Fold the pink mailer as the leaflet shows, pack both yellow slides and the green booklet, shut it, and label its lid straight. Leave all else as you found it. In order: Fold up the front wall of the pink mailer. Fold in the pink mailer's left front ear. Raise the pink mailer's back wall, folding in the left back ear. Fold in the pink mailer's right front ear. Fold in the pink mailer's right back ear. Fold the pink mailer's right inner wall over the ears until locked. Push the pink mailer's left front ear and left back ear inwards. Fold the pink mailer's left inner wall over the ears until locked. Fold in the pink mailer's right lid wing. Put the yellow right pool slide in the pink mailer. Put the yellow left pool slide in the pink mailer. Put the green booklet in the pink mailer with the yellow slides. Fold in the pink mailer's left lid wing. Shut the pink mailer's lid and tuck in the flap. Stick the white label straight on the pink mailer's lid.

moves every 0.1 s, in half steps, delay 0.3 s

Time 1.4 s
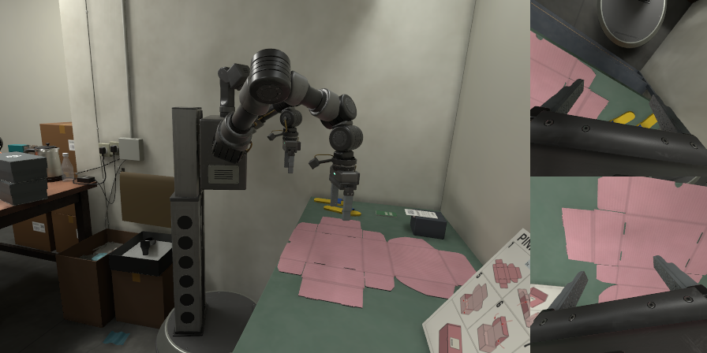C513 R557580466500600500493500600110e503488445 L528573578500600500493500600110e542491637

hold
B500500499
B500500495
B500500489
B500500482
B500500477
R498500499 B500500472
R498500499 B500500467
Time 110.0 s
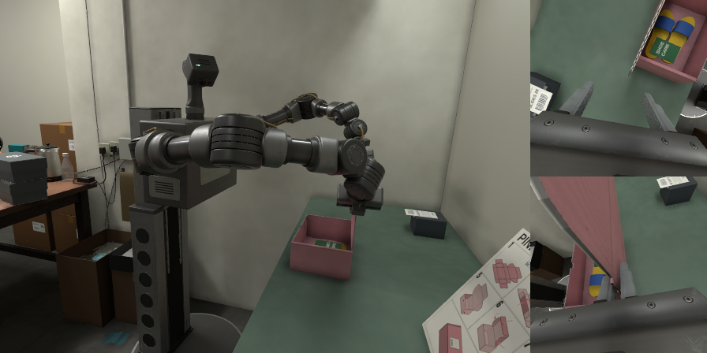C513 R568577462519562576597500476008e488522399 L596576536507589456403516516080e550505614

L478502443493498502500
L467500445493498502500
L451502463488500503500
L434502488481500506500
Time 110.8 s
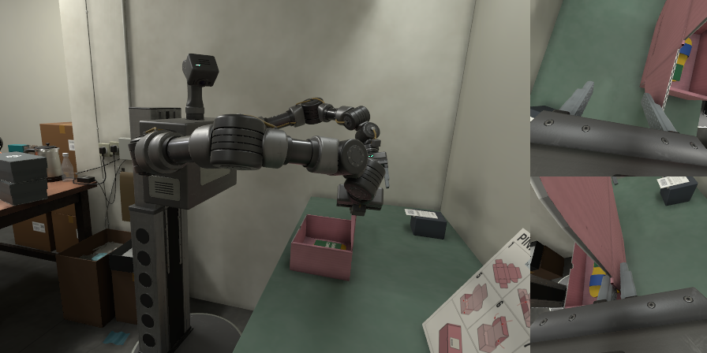C513 R568577462518561577597500477008e488522399 L598575520502582442404518521080e554513611

L451506435474512521500e513540490
L467504425481512518500
L486504419491514516500
L500504420495514514500
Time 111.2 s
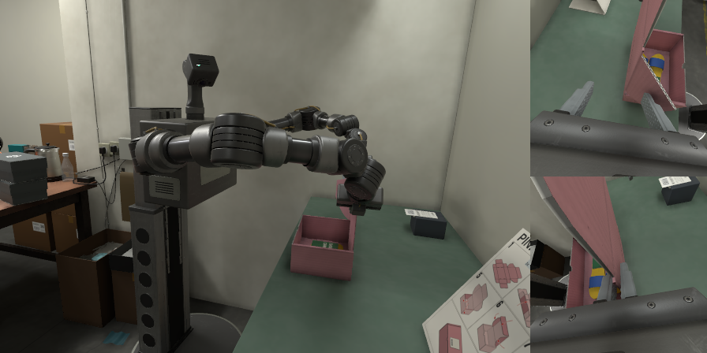C513 R567577462517562577597500478008e488522399 L585576517492570429403511522080e554520618

L508506443498510509500
hold
hold
hold
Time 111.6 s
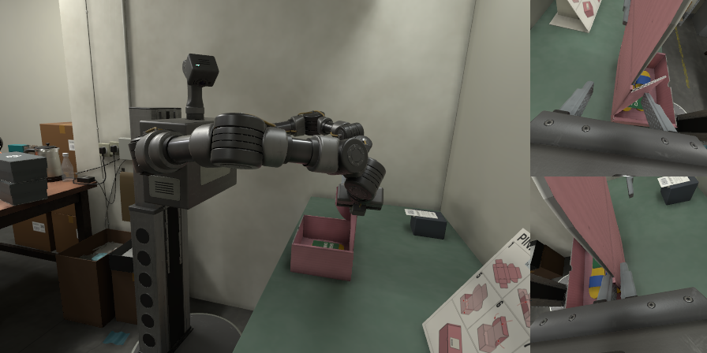C513 R568577461518562576597500477008e488522399 L581577501476562425405501532080e558525604

hold
L501500498
L500500500500500500460
L496500502500504500460
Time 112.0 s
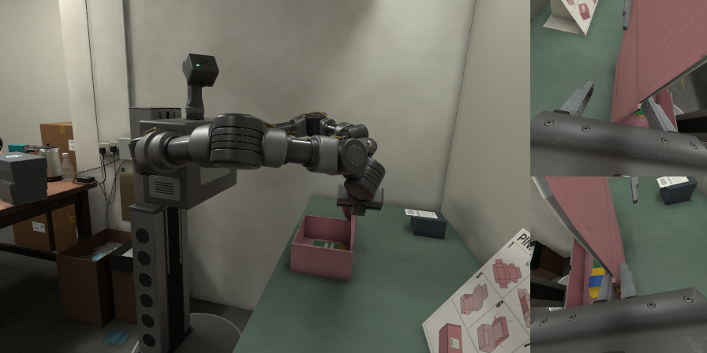C513 R568577461519562576597500476008e488522399 L581577499474562426406501533080e559525603

L491500506500508500460
L490500507500510500460
L491500506500508500460
L496500502500504500467
hold
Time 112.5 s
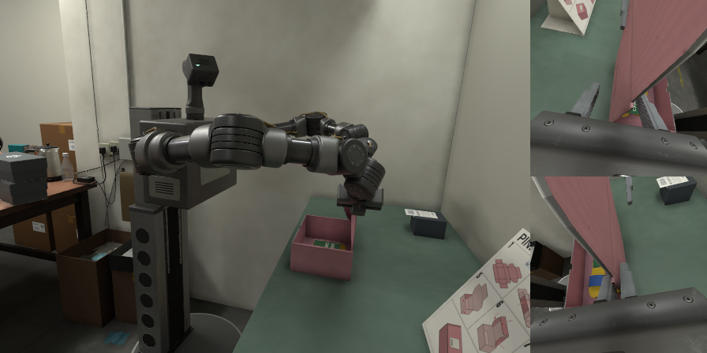C513 R568577462519562576597500476008e488522399 L581577500473562426406501535054e559524603

hold
hold
hold
hold
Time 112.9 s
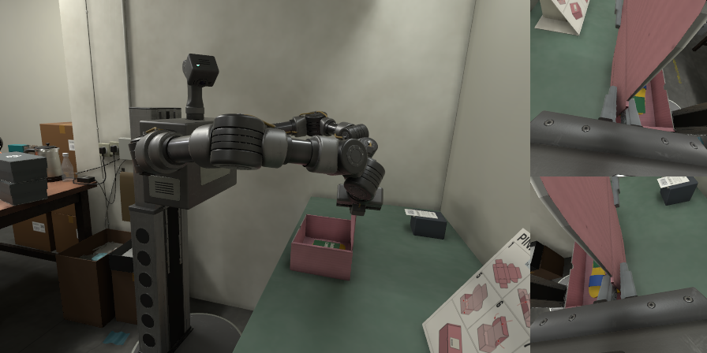C513 R568577462518562577597500477008e488522399 L580577500470562427408501538008e559524603

hold
L497500500
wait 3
R501502498500502500540 L498502499
R501502498500502500540 L498504499
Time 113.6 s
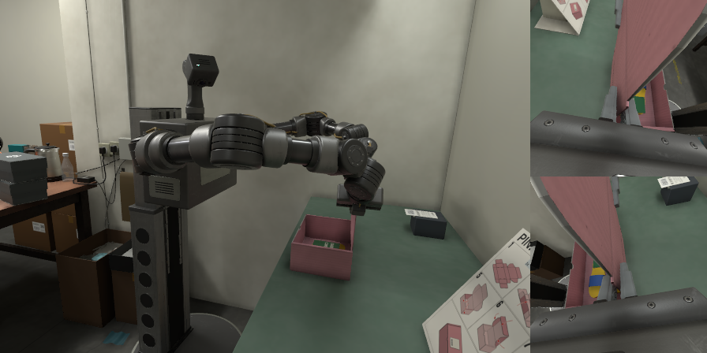C513 R568577462518562577597500477008e488522399 L579577501470562427408501538008e559524603

R501502498500502500540
R501496496498500499540
R495478476498500499532
R489458452
R488438433491504498500
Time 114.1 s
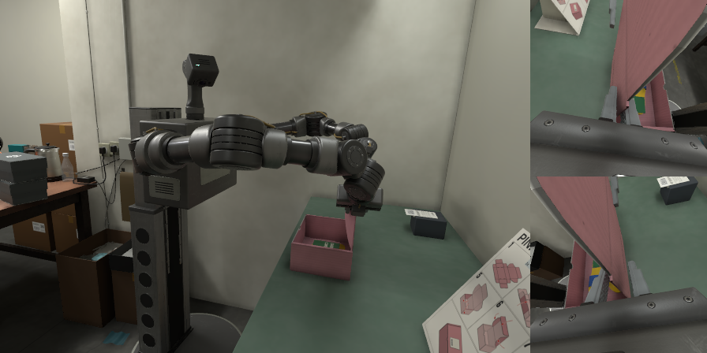C513 R568577462519562577597500476039e487523399 L579577501470562427408501538008e559524604

R493426430480510497500
R506406432459518494500 L500504500
R518390436442524494500
R527384451430524493500
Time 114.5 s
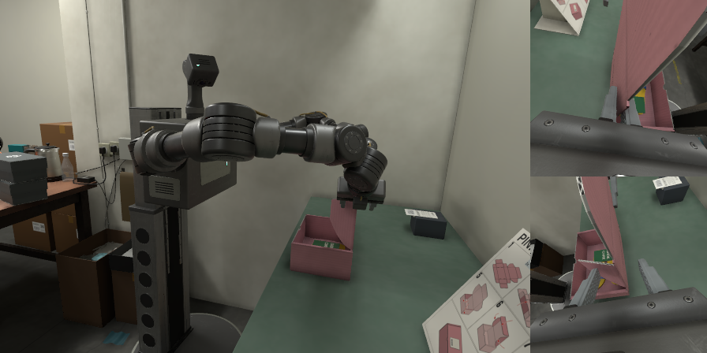C513 R566567451521566572597497474064e482514397 L579577500470562427408501539008e558524604

R535394474429522494500
R546420522435516496500
R555446569441510498500
R560464600444504501500
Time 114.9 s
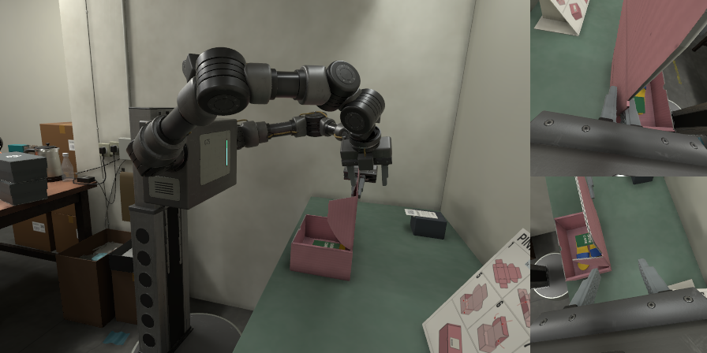C513 R569548441532585542592483465064e479494406 L579577500470562427408501539008e559524603

R559470607448502503500
R550488606460502503500e559524690
R538510602474502501500e546540645
R526534595487500500500e534542598
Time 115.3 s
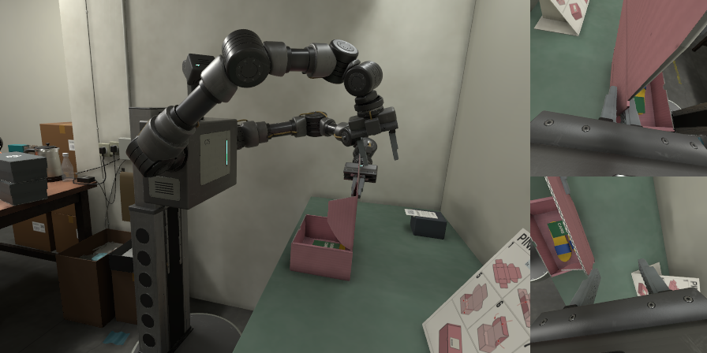C513 R580537455533594501590469469064e492478448 L579577500470562427408501539008e559524603

R514542584e522534567
R490532560
R463518535502500501500
R447512517502500507500
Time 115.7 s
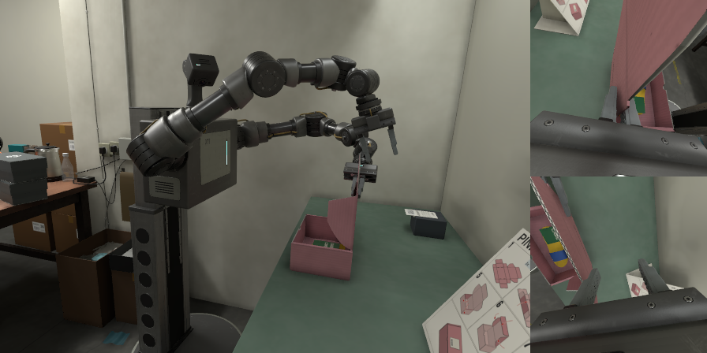C513 R586541474532594490590466473064e499486471 L579577501470561427408501539008e559524604

R445520513505500514500
R452532514506500519500
R460544513508500523500
R464556511508500526500 L506502499502500501500
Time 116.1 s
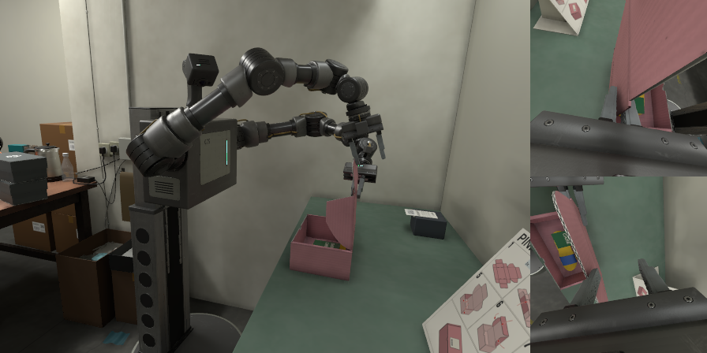C513 R579544479530595490591468473064e497483468 L579577500470562427408501539008e559524603

R472564507508500526500
R485568504507500528500
R492568501505500526500
R488564503504498518500
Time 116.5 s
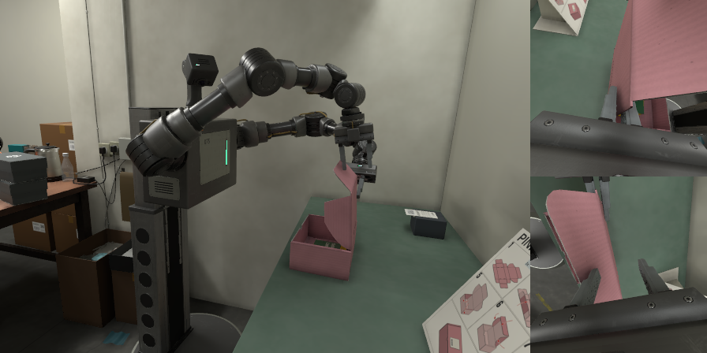C513 R571551482516599495594483471064e497483466 L579577500470562427408501539008e559524603

R476558505503498510500 L499502502501500498500
R464546508 L489502504497498488500
R460536510 L480502507494498475500
R459530511 L470504510491498466500
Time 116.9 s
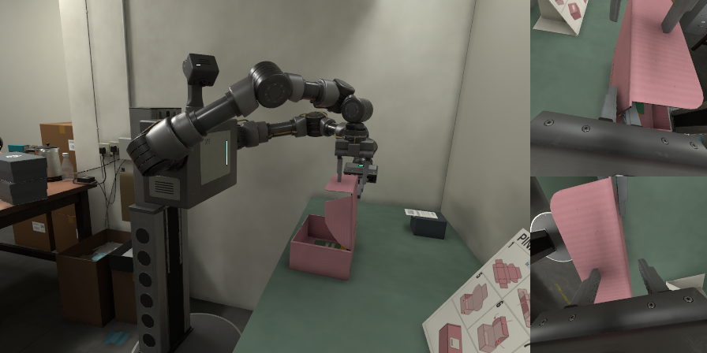C513 R568564483500600500596500471064e503491467 L579577500470562427408501540008e559524603

R458532513 L466506512491500463500
R459536511 L463508512490500460500
R460538510 L462510511489500459500
R463538509 L463514509487500458500
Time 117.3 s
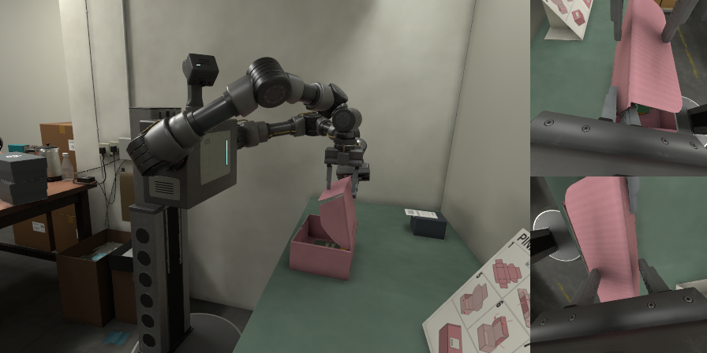C513 R560570486500600500596500471064e502490458 L574578502483562424410522538008e557524612

R468536509 L466516509489502462500
R482524504 L476512505492502477500
R494512501
hold
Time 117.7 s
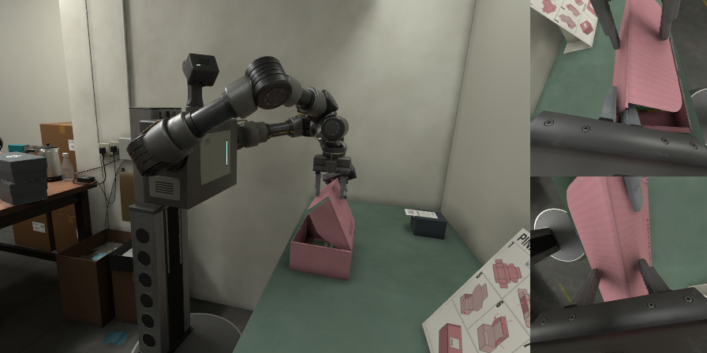C513 R552576488500600500596500471064e502491452 L567581504501558419420550534008e554527621

hold
R510502500500502497490 L497502498502502501540
R514502501498504496490 L497502498502502501540
R514500501498504496488 L497502498500502500540
L499498502500502500540
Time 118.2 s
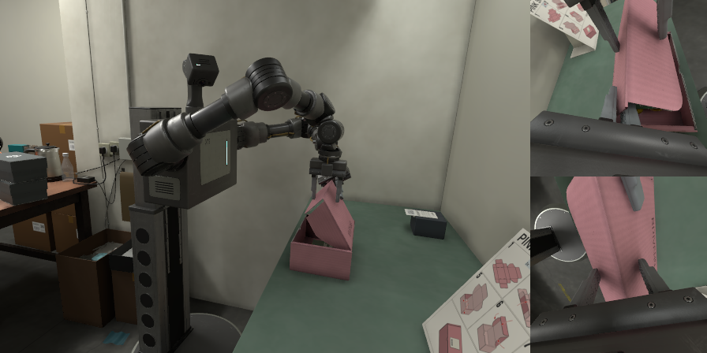C513 R551578488500600500596500471064e502492451 L566581505503557418422553534008e554528623

L500482523500500500540
R503504500501500498496 L501466546500500500540
L499458562499500502540e467476557
L505462559504500505531
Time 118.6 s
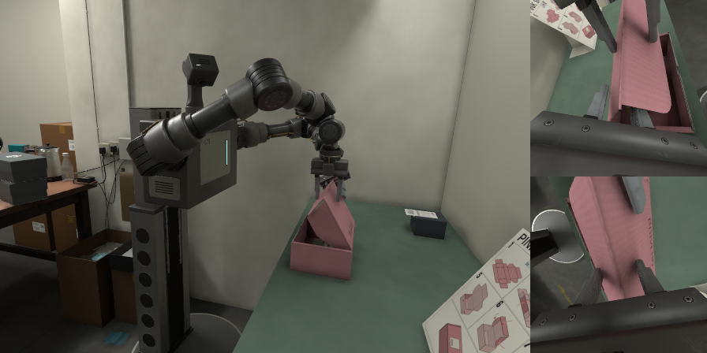C513 R553577488501600499595499470055e502492453 L566581505503557418423553535048e553528624

L550492530516498522500
L598526499530498543500
L623546480537496553500
L618548476537496553500
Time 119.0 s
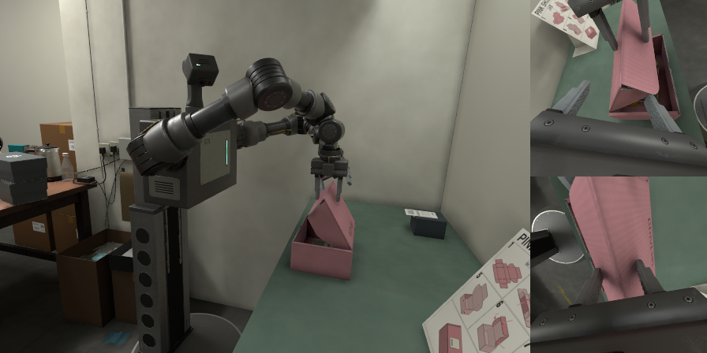C513 R553577488502600499595498470055e502492452 L566574516502558419422552535100e549523631

L601542479531494546500e539484336
R501504498 L583538480526496535500
L570536480524496528500
L560544470522496521500
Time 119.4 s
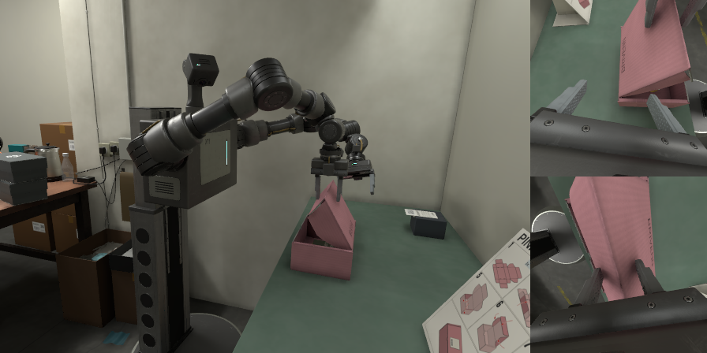C513 R553577488502600499595498470054e502492452 L586581513484572432411519541100e556520611

L542564451519498512500
L523584432517500500500
L509596424515500496500
L501596423514500495500
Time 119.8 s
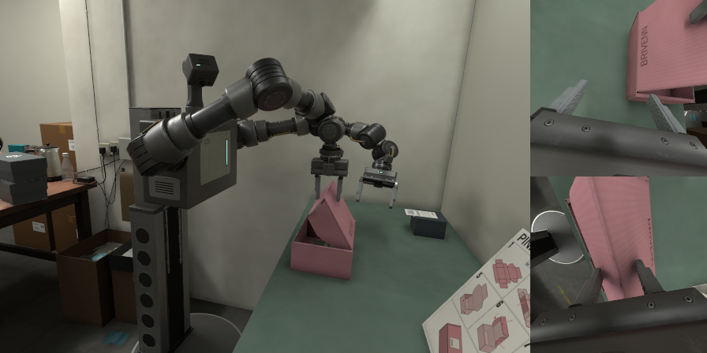C513 R553577488502600499595498470054e502492452 L601589508469577444408491539100e559525573

L485588426512500494500
L471572435509500494500
L463546462
R498506499500500497500 L463522489
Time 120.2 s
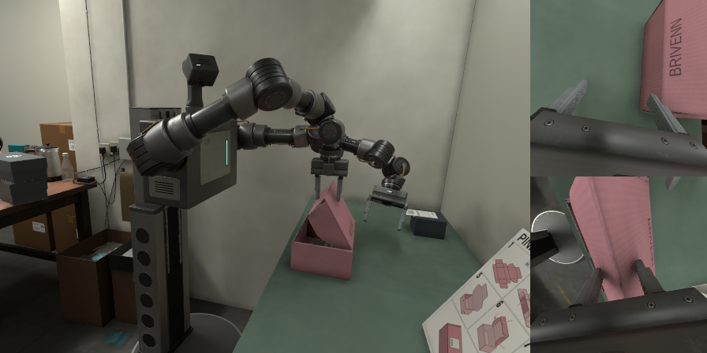C513 R553577488502600499595498470054e502492452 L603606494469582452408488538100e555540552

R492514501496500489500 L462506504
R485522504493500480500 L465502506
R478530506491500473500 L478500503
R476534505491500468500
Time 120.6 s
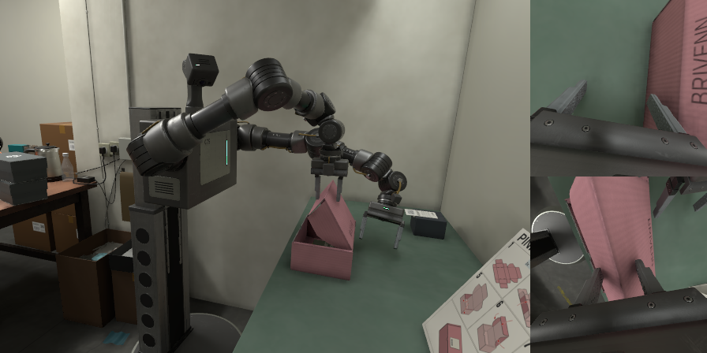C513 R553577488502600499595498470054e502492452 L596614488471584455408488538100e555540552

R478540506491502466500 L491502498
R481542506491502466500
R485540504490502467500
R488540503490500470500
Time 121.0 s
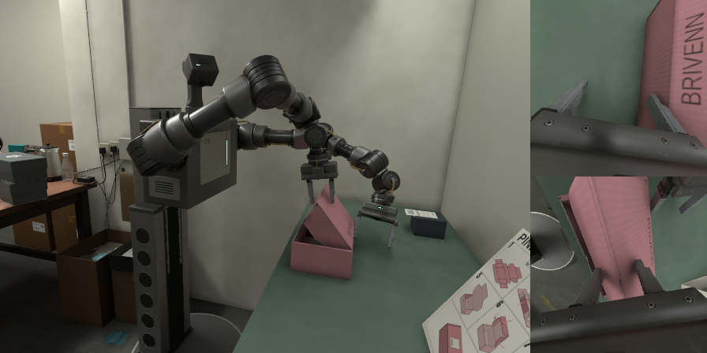C513 R549581490519598493593480471054e501491448 L593614489472585455408489538099e557536558

R492536504492500474500
R495534504494500475500
R496532502494500478500
R499530502493500480500
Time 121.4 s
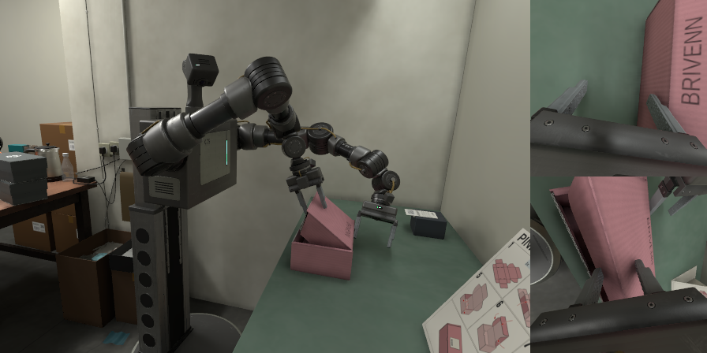C513 R544588491540591487586458472054e502492452 L593614489472585455408490538099e557536558

R500526500495500484500
R503522500495500486500
hold
R506508499500500497500
